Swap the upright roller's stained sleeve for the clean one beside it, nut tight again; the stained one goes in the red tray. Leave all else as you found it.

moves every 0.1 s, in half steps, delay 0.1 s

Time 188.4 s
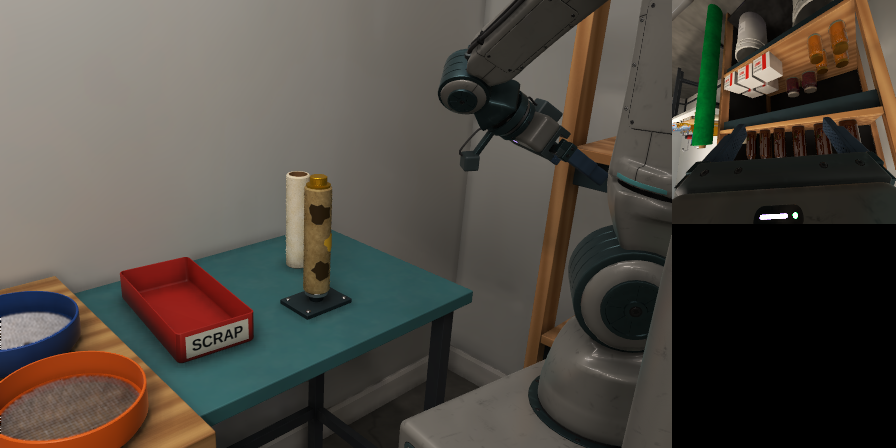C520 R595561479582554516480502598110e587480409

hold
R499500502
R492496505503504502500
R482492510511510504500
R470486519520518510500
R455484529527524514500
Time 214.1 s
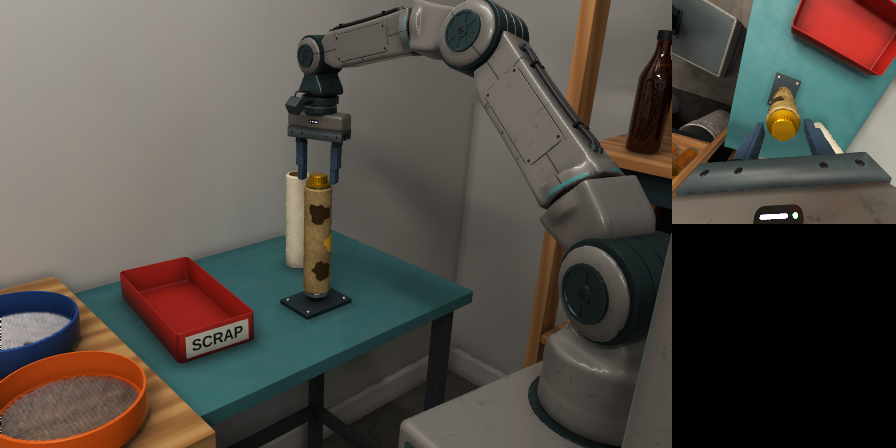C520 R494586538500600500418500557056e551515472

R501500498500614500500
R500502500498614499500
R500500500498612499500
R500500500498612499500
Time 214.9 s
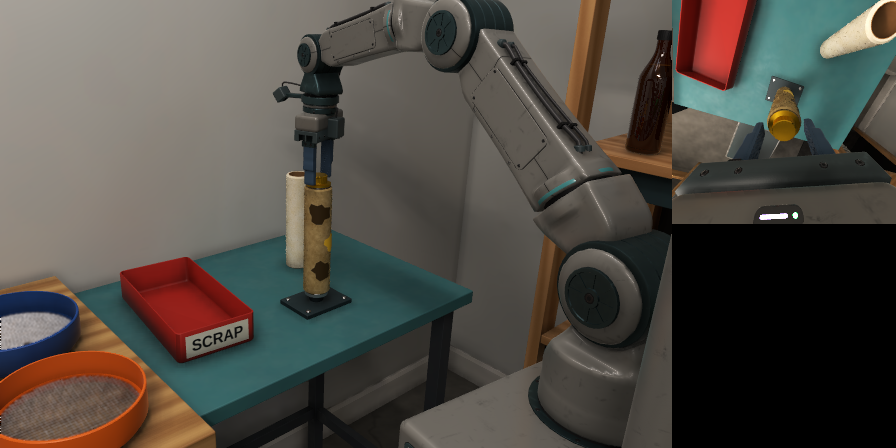C520 R494586538500600500559500581056e544514466

R500500500498614499500
R500500500500614500500
R500500500500612500500
R500500500500612500500
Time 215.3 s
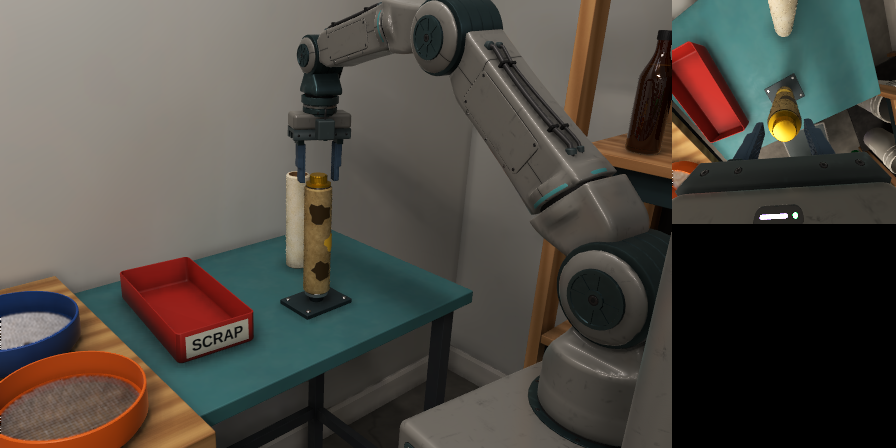C520 R494587538500600500597500523056e541514464

R502500501498612499500
R500500500500612500500
R500498500500612500500
R500498500500612500500
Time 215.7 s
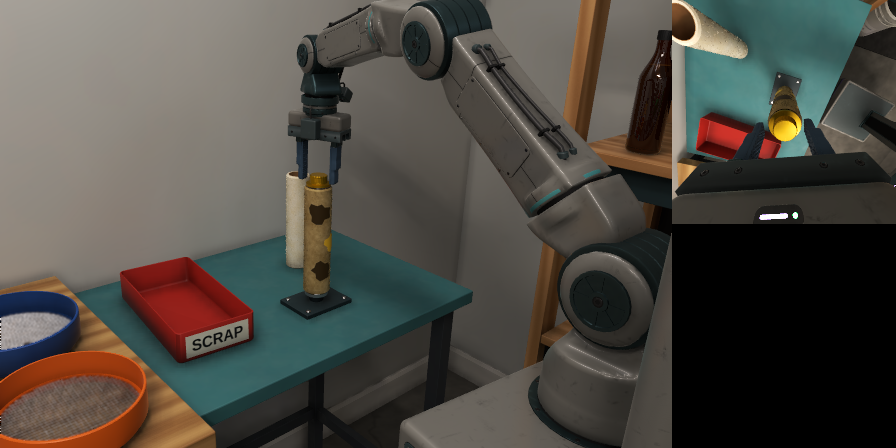C520 R494587538500600500585500447056e537514462

R502500501500614500500
R500502500500614500500
R501500498498608499500
R499500497499584502500
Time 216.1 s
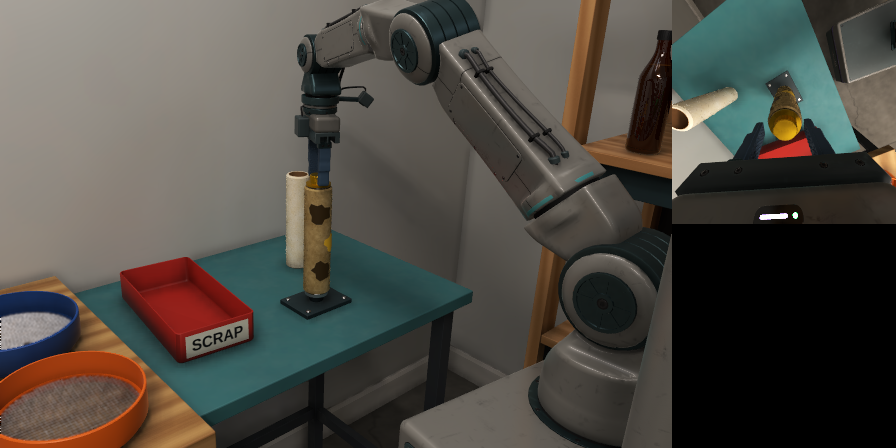C520 R494586538500600500521500402056e533515460

R500500496500556500500
R500498496500528500500
R499500497
hold
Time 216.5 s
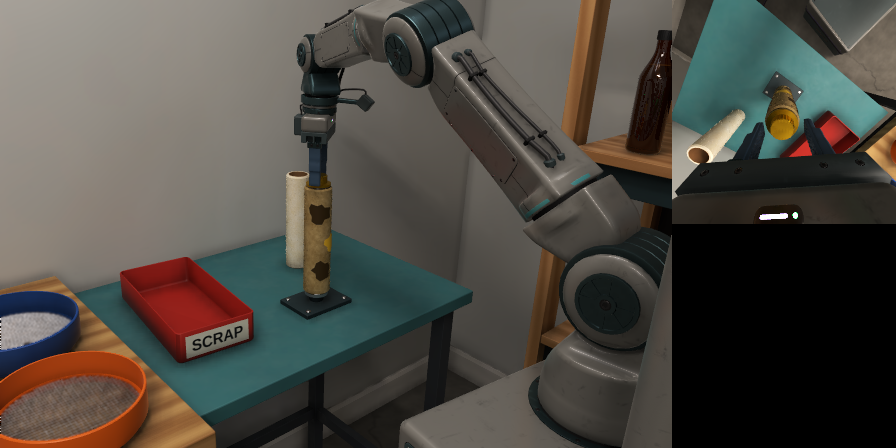C520 R494586537500600500486500401056e531516458

R502500501500500500460
R500500500500500500460
R500500500500500500460
R499500497500498500467
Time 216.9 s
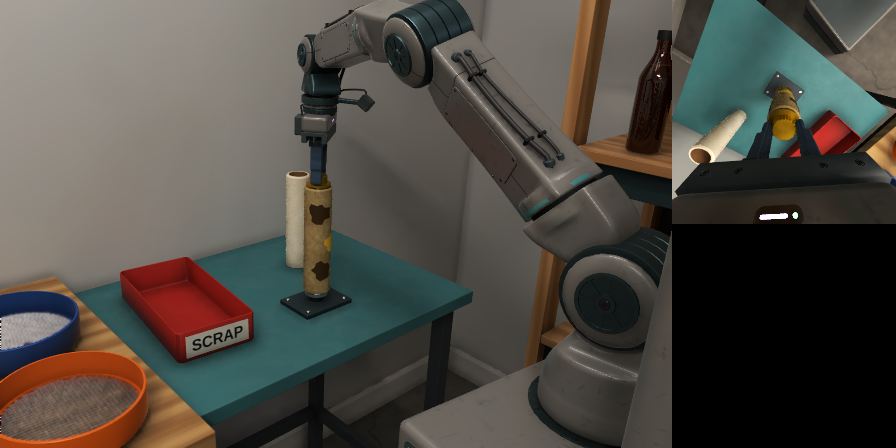C520 R494586537500600500486500401033e531516458

hold
hold
R499500497500500500500
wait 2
R501500498500484500500
R500500500500462500500
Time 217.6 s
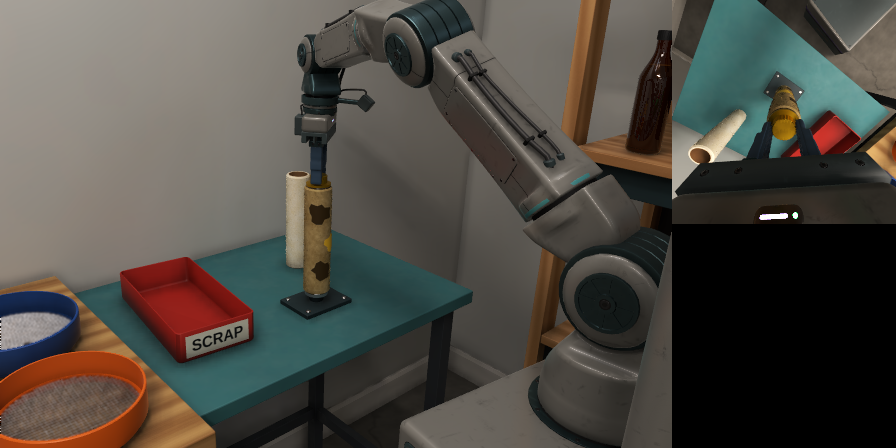C520 R494586537500600500486500401033e531516458

R500500500500430500500
R500500500500404500500
R500500500500390500500
R500500500500388500500
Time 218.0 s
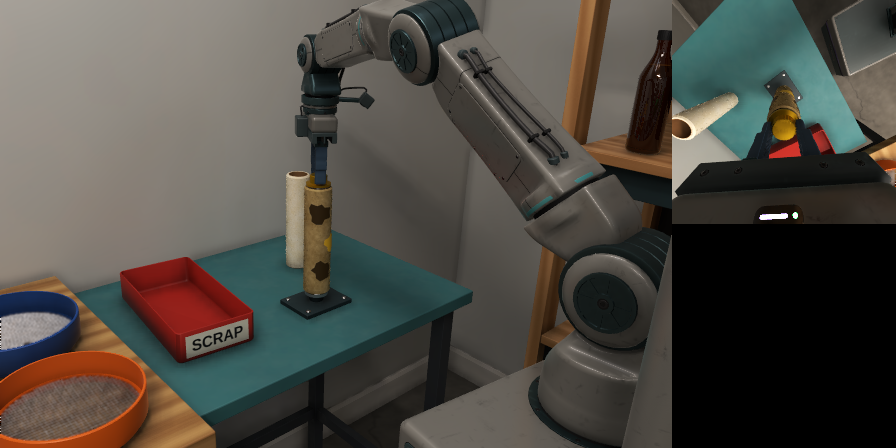C520 R494586537500600500530500405033e533515460

R498500499502388501500
R498500499502388501500
R498500499500386500500
R498500499500386500500
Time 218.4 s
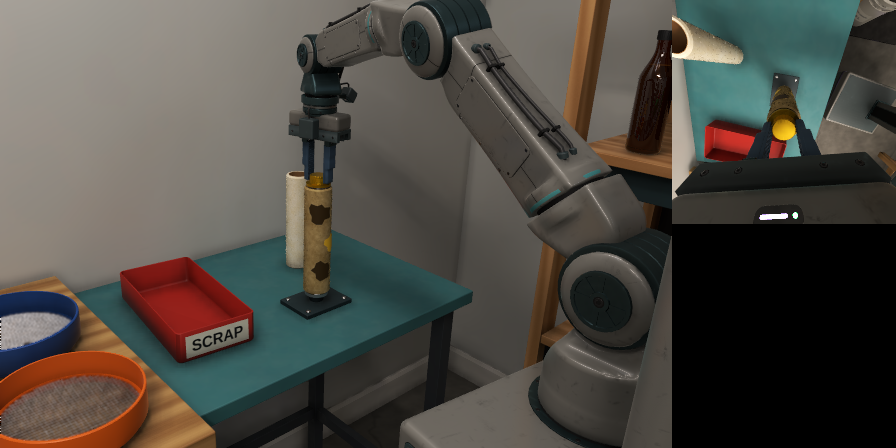C520 R494586537500600500589500454033e537514462

R498500499501388503500
R497500501499388502500
R497500501500386500500
R497500501501386503500
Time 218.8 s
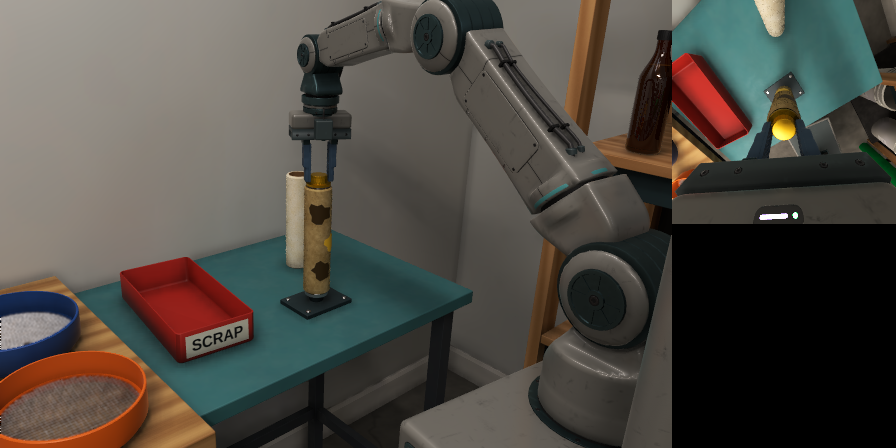C520 R494586537501600500595500532033e541514464

R497502501501388503500
R497502501502388501500
R497502498500386500500
R497502498499386502500
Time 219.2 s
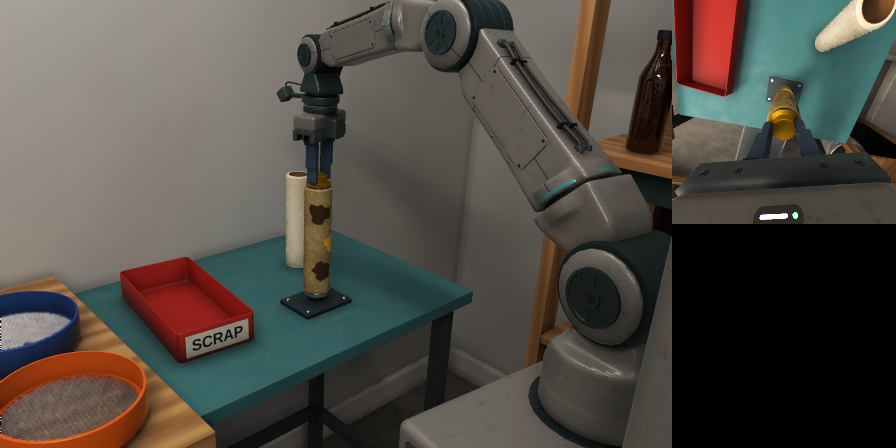C520 R495586537501600500534500594033e546514467

R497502498499388502500
R497502498501388503500
R497502498499386502500
R497502498500386500500
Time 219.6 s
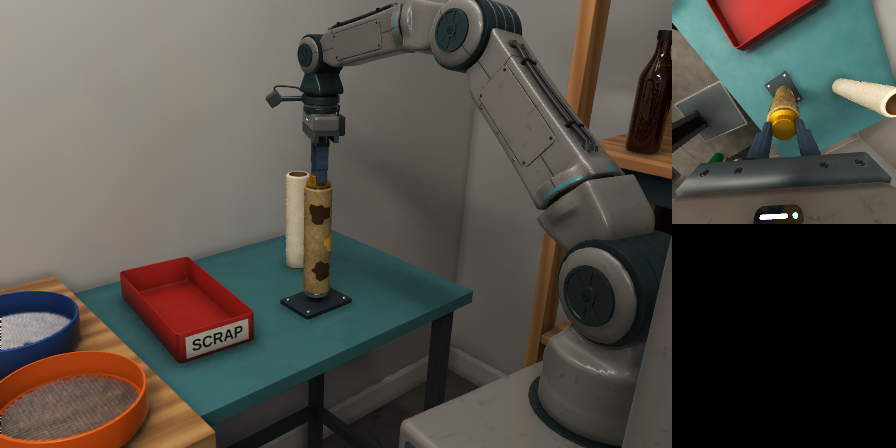C520 R495586538500600500457500590033e550515470

R497502498502388501500
R497502498499388502500
R498502496499386502500
R498502496499386502500
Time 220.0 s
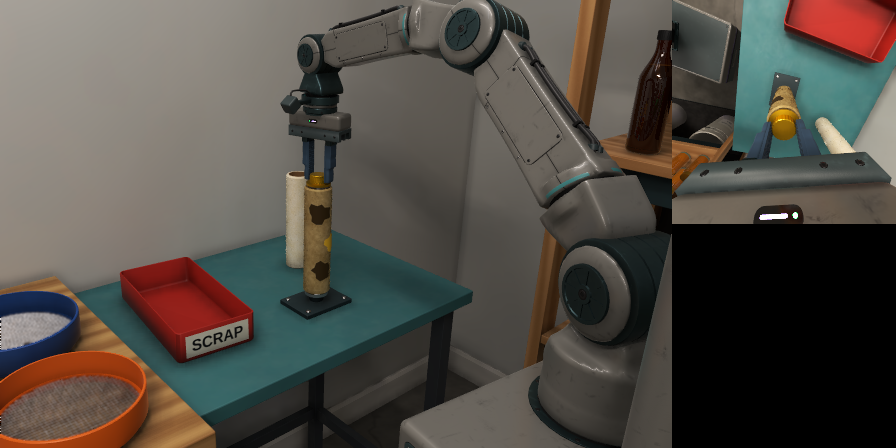C520 R495586538501600500409501541033e552516472

R498502496499388502500
R498500496499392502500
R498498496499414502500
R498494499499442502500
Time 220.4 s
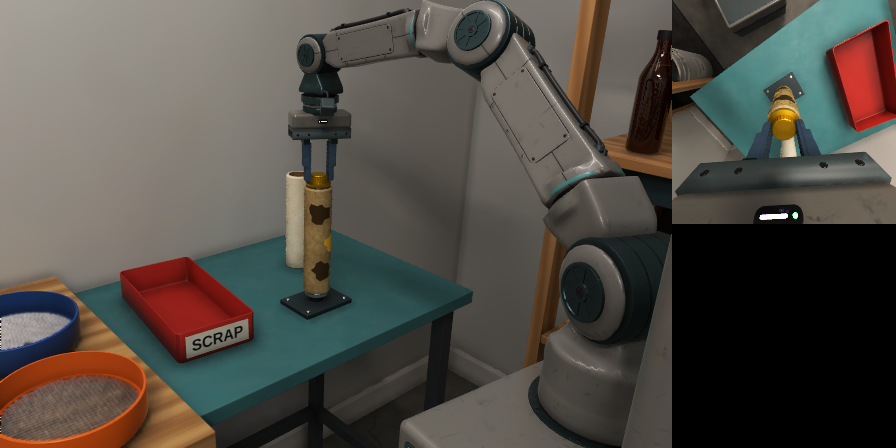C520 R494586538501600500407501464033e555517475

R498492499499472502500
hold
hold
R498492499499500502523
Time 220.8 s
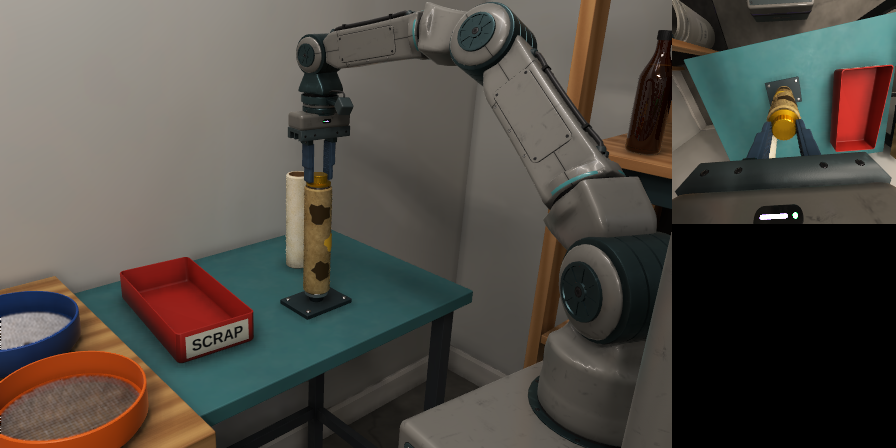C520 R494586538501600500419501441033e556518476

hold
hold
R500502500
R500502500500504500500
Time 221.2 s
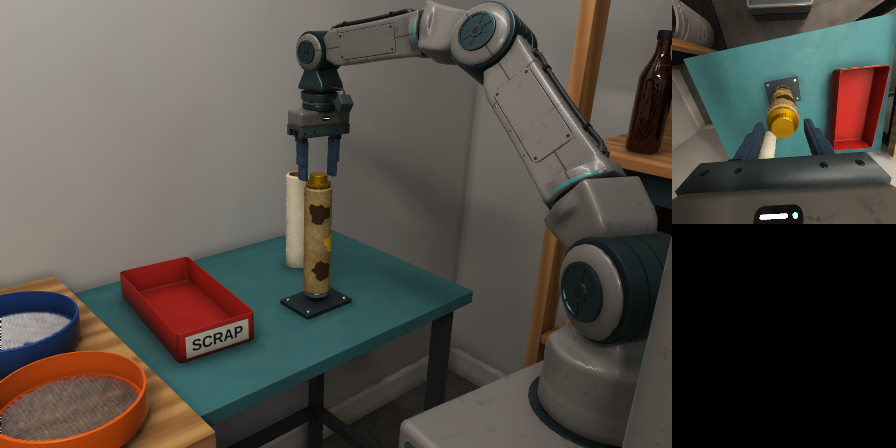C520 R494585538500600500420500441056e556518476

R501504498500518500500
R500508500500536500500
R500506500500568500500
R500502500500596500500
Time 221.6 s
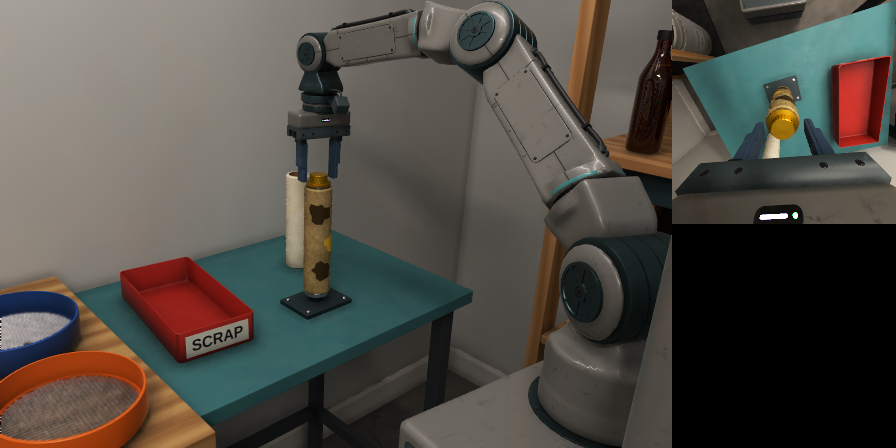C520 R494586538500600500413500451056e556518476

R500500500500610500500
R502500501498612499500
R500500500498612499500
R500500500500612500500
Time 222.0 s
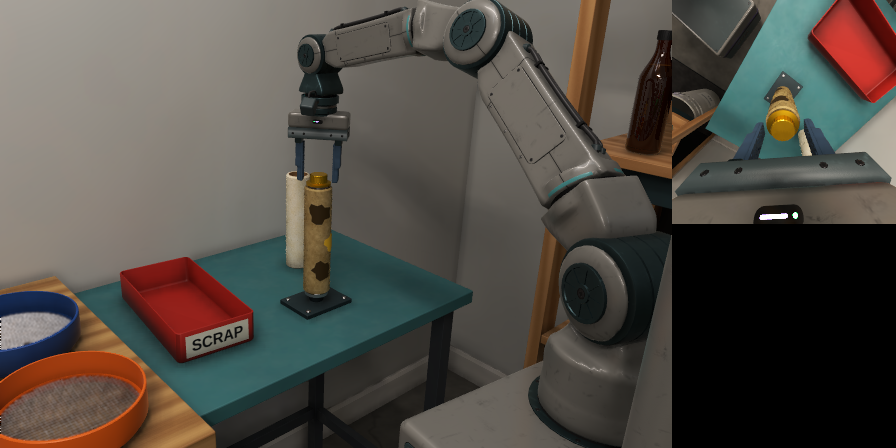C520 R494586538500600500402500521056e553516473

R500500500500612500500
R500500500498612499500
R500500500498612499500
R500500500498614499500
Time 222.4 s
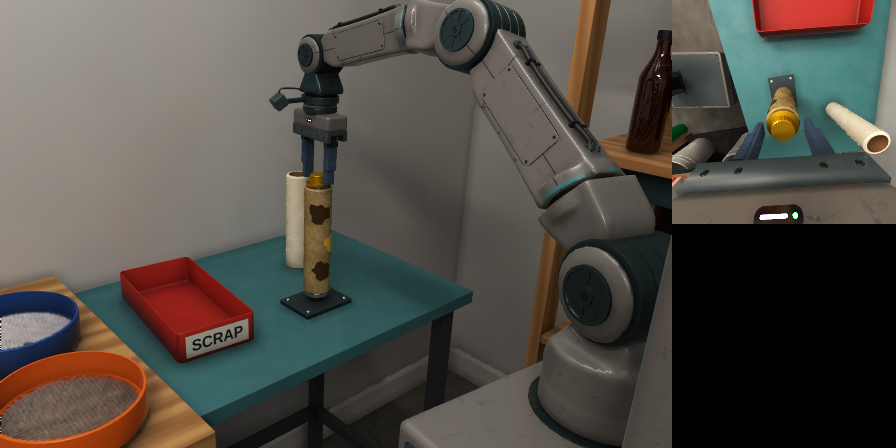C520 R494586538500600500446500584056e549515470

R502498501500614500500
R500500500500612500500
R498500499500612500500
R500500500498612499500
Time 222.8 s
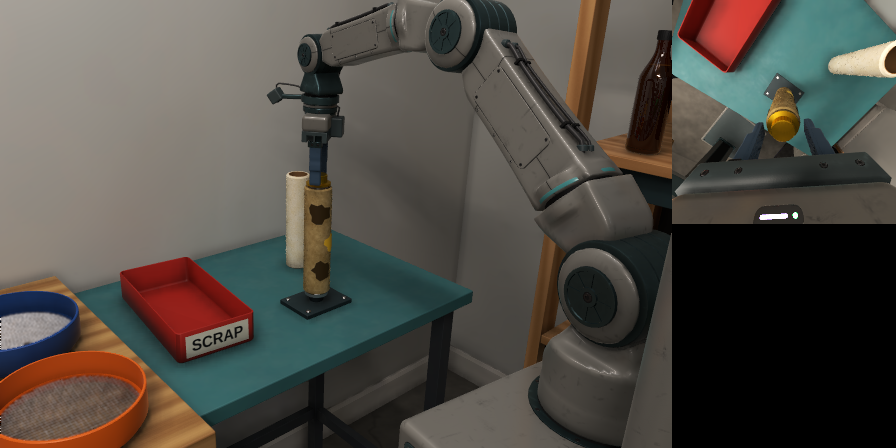C520 R494586538500600500523500597056e546514468

R500500500498612499500
R502500501500612500500
R502500501500614500500
R500498500500614500500
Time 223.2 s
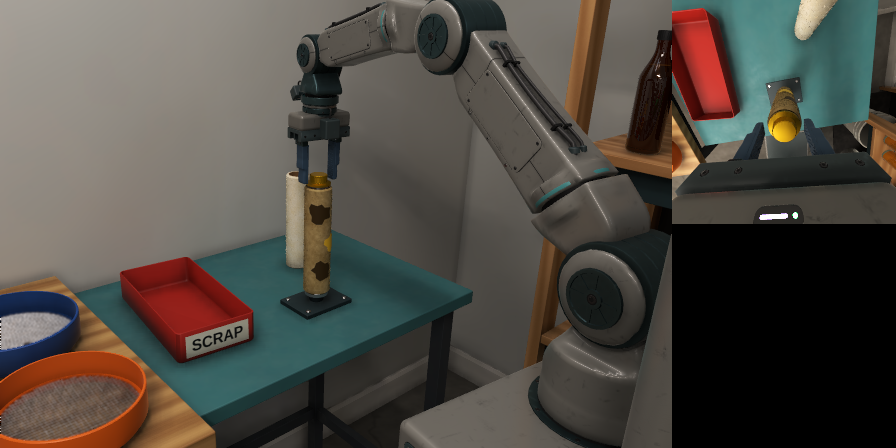C520 R494586538500600500586500551056e542514465

R500500500498612499500
R500500500498612499500
R500500500500612500500
R500500500500612500500
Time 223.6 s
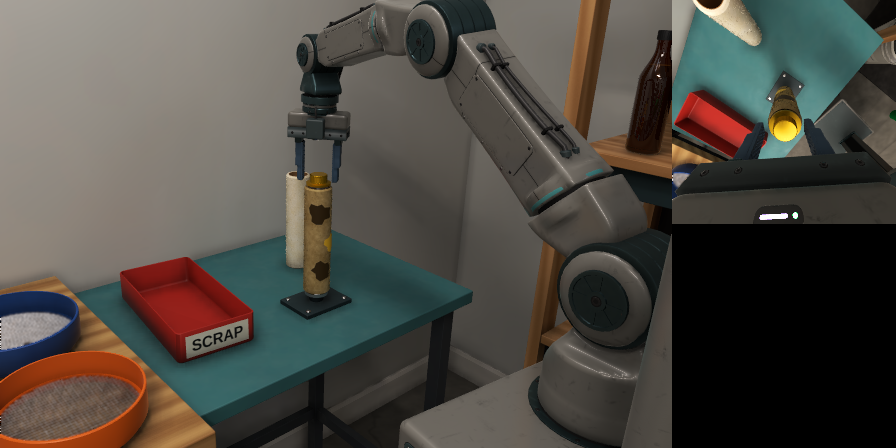C520 R494586538500600500594500465056e537515462

R501500498500612500500
R500500500500612500500
R502500501500614500500
R500500500500608500500
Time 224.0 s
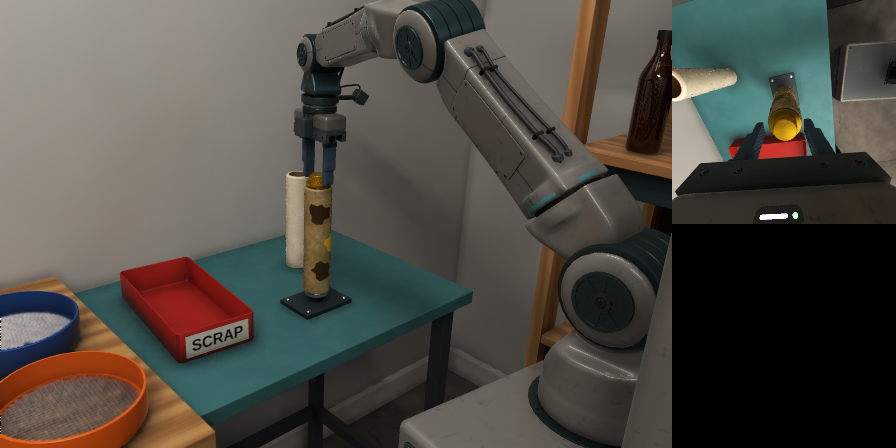C520 R494586538500600500549500413056e534515460

R499500497500584500500
R500500496500556500500
R500500496500528500500
hold
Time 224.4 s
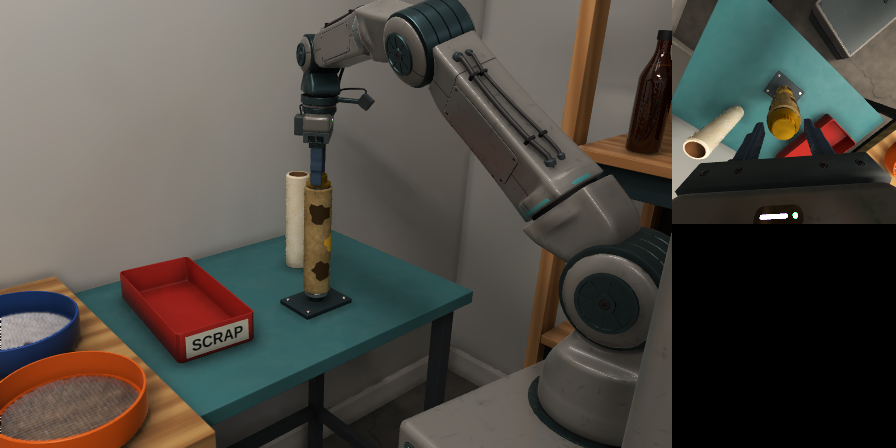C520 R494586537500600500488500401056e531516458

R501500498500502500500
R500500500500500500460
R500500500500500500460
R500500500500500500460
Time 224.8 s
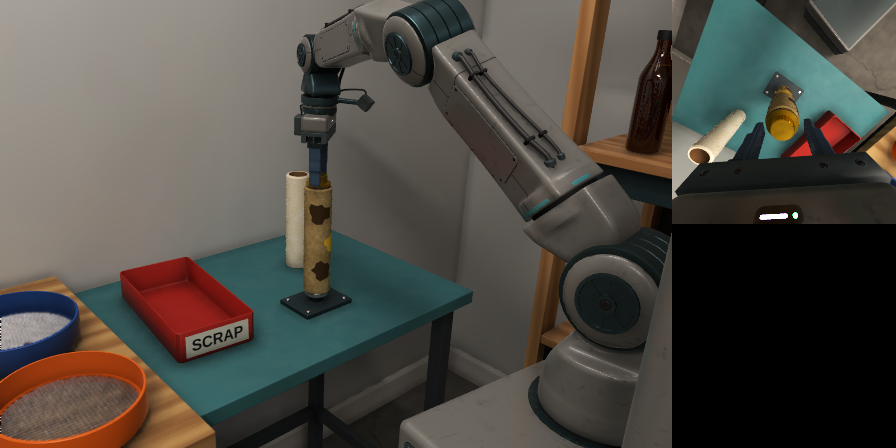C520 R494586537500600500486500401056e531515458

R500500496497500501468
hold
hold
hold
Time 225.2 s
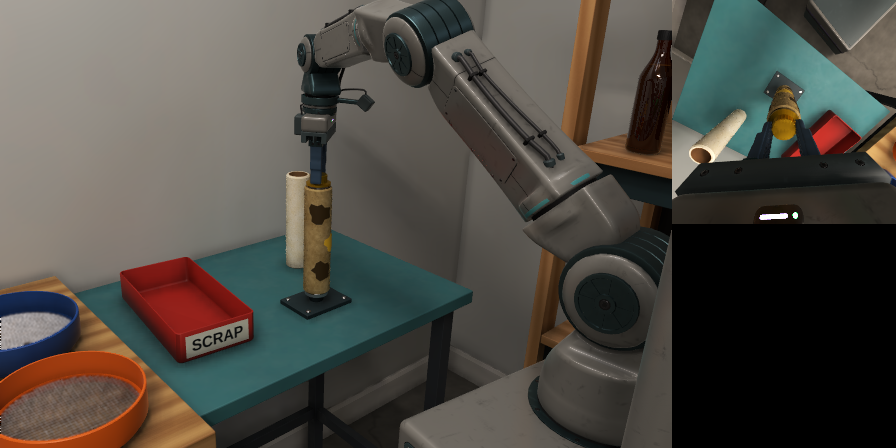C520 R494586537500600500486500401032e531516458

hold
R501500498498482499500
R501500498500462500500
R501500498500430500500
R501500498500404500500
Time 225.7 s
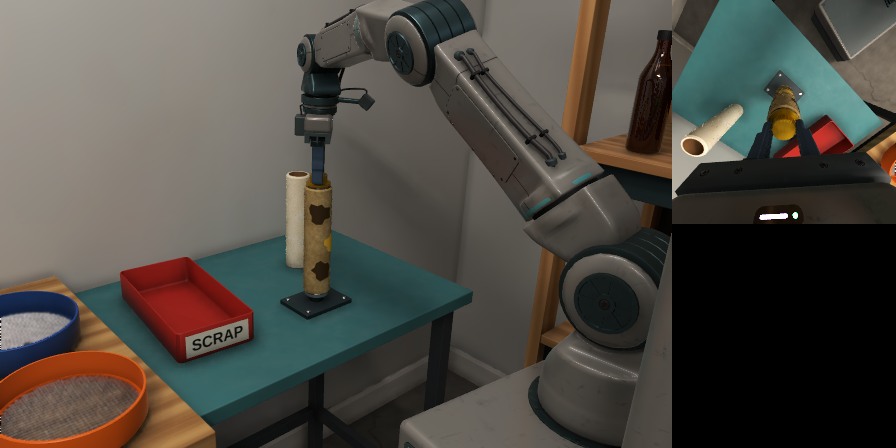C520 R494586537500600500503500400032e532515458

R500500500500390500500
R500500500500388500500
R500500500500388500500
R500500500500386500500
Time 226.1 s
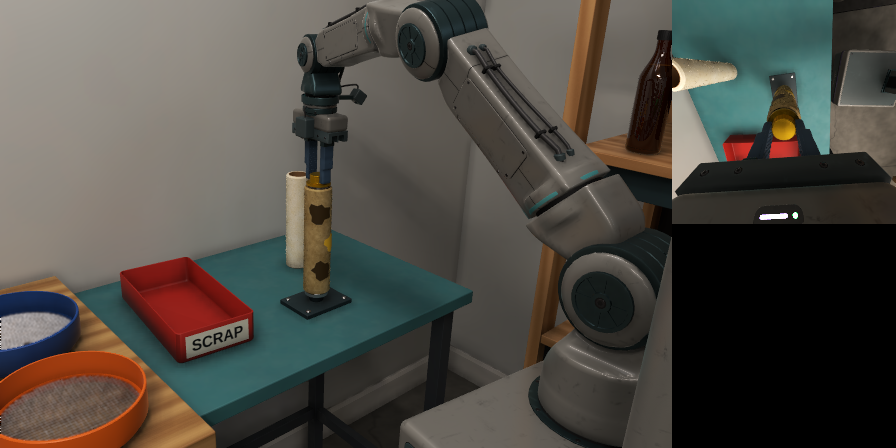C520 R494586537500600500578500438032e536514461

R500500500500386500500
R499502502502388501500
R497502501502388501500
R497502501502388501500
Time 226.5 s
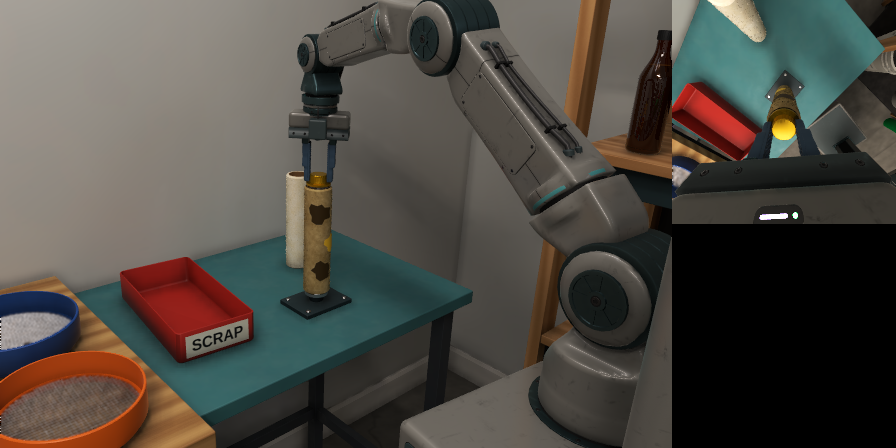C520 R494586537500600500599500512032e540514464

R497502501502386501500
R497502501502386501500
R497502501502386501500
R496502500502388501500
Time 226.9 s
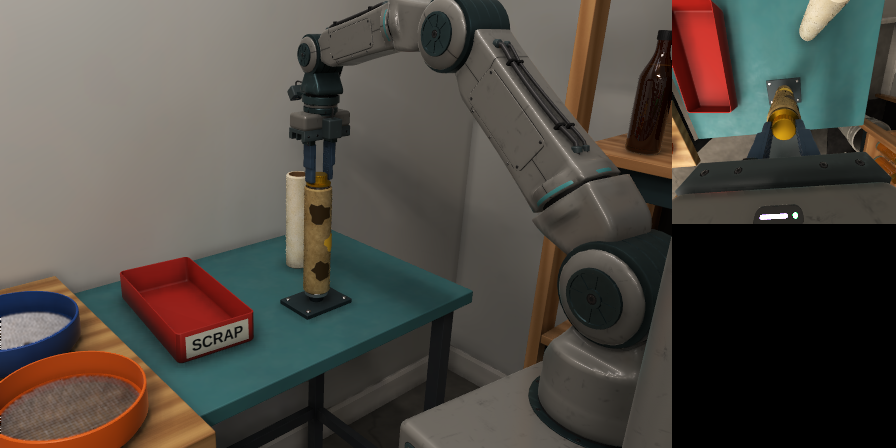C520 R495586537501600500568500574032e543514466

R496502500502388501500
R496502500501388503500
R496502500501386503500
R496502500501386503500
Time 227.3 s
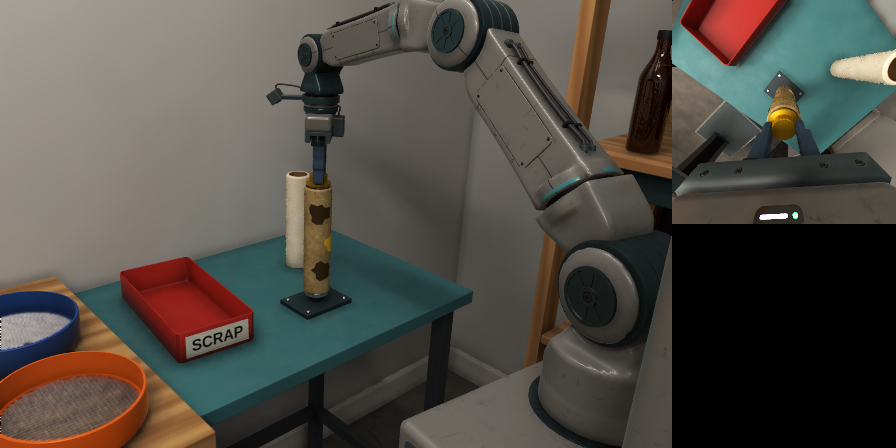C520 R495586538500600500495500600032e547514468

R495502497501386503500
R495502497501388503500
R495502497501388503500
R495502497501386503500
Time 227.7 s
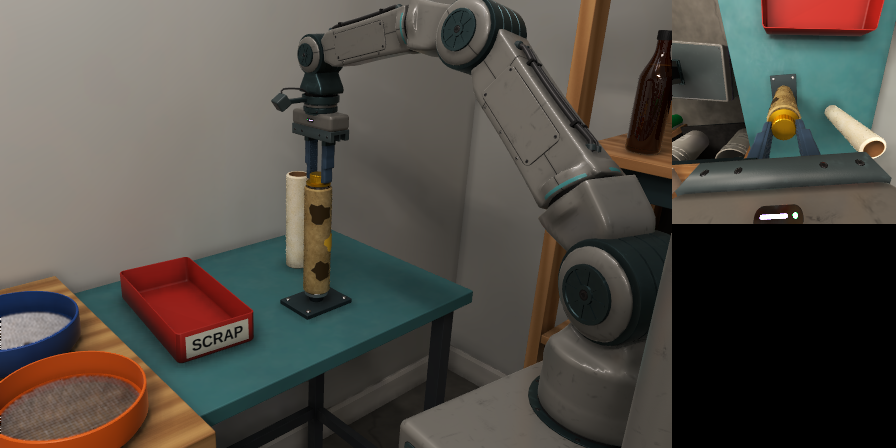C520 R495586538501600500425500566032e550515471

R496502495499386502500
R496502495499386502500
R496502495499388502500
R498500496499392502500
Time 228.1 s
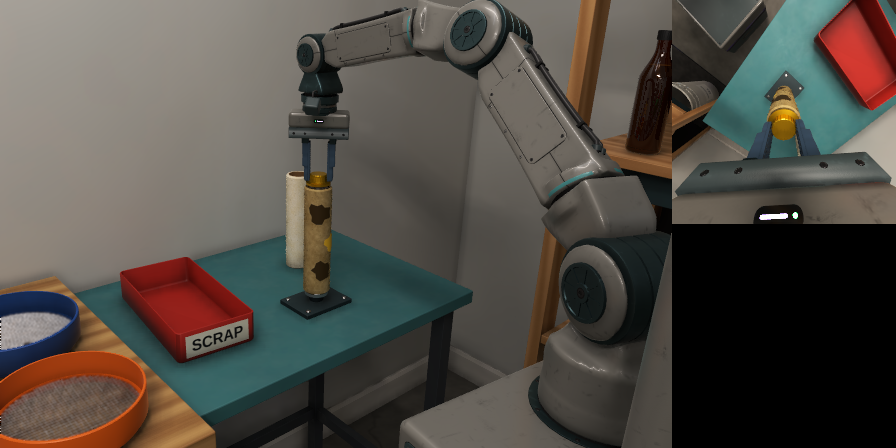C520 R494586538501600501402501483032e554517474

R498494496499414502500
R498488499499442502500
R498488499499472502500
R498494499
